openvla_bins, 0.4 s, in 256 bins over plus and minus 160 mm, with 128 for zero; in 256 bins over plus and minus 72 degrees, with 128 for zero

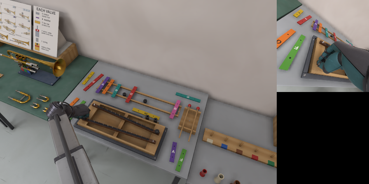R -316 142 1105, 0 64 77, 67 -57 48, 6, tips 21 40 119, 23 55 121, 6 67 123, -8 29 64, -17 31 57. Base. Camera 1000, 1 -65 -76

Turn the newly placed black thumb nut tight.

129 127 128 128 162 168 0 127 133 125 128 125 127 128 125 127 128 128 128 128 128 128 128 128 128
